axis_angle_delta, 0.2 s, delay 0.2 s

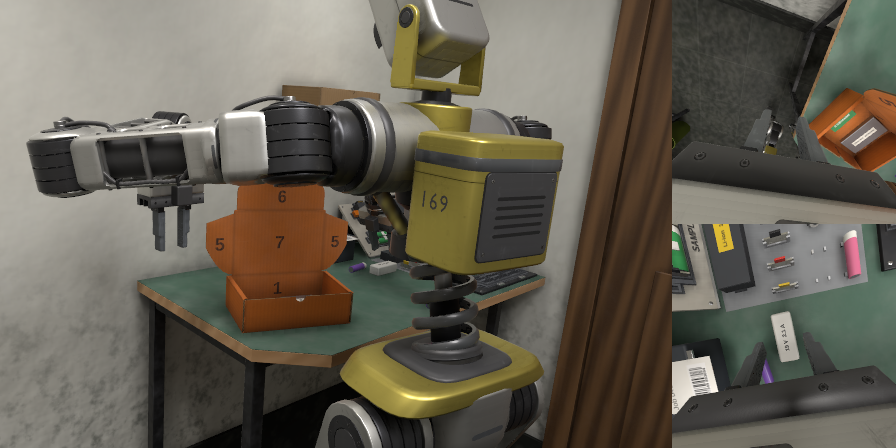R 598 -415 873, 9 -33 -94, -98 -21 -2, 52. L 452 232 977, -1 -2 -100, 23 -97 1, 36. Base. Camera -542 572 1257, 79 -57 -21, -57 -82 8

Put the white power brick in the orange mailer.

right position: 0.2 -0.1 -3.8; rotation: 0.04 0.23 -0.97 0.5
left position: 0.0 0.0 0.0
base: 0.0 0.0 0.0
